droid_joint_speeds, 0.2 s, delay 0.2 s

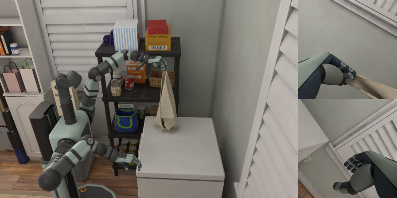R joints 155 66 62 137 72 14 -28, 459 -260 186, 38 -5 -93, 92 9 37, 44, tips 12 11 105, 17 68 105, 4 68 105, -10 68 102. L joints 165 -3 -40 65 -52 -12 12, 598 271 492, 66 -4 -75, -72 23 -65, 0, tips 12 -36 105, 19 -38 104, 3 -43 106, -11 -38 102. Torso joints 585. Camera 641 -1144 1127, -9 85 -51, 100 9 -3

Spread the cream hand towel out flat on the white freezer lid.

[0.00, 0.00, 0.00, 0.00, 0.00, 0.00, 0.00, 0.46, 0.000, 0.000, 0.000, 0.000, 0.000, 0.000, 0.000, 0.000, 0.000, 0.000, 0.000, 0.000, -0.13, -0.12, 0.20, 0.49, -0.13, 0.41, -0.28, 1.00, 0.000, 0.000, 0.000, 0.000, 0.000, 0.000, 0.000, 0.000, 0.000, 0.000, 0.000, 0.000, 0.000]
